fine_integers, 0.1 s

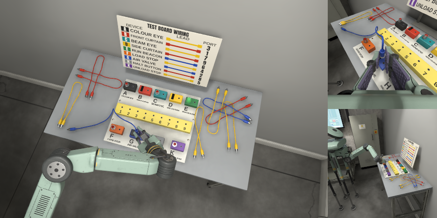R 799 -142 975, 37 71 -60, 88 -47 -1, 13. Base. Camera 610 -362 2020, 30 15 -94, 43 -90 -1
79905,-14237,97469,-21039,-12591,-10502,1291,0,0,0

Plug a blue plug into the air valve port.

79968,-14449,95592,-21125,-12584,-10469,822,5,5,0
